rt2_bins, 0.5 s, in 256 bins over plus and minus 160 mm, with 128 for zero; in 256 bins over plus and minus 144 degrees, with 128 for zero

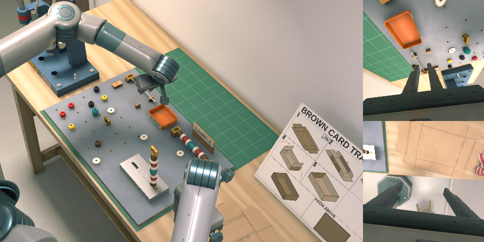R 463 -440 272, 0 0 -100, 0 -100 0, 128. L 717 221 107, 7 56 -83, -99 13 1, 24. Base. Camera -8 -986 1480, 40 54 -74, 84 -54 5

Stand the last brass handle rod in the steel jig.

0 128 128 128 128 128 128 0 145 179 108 131 128 135 206 128 128 128
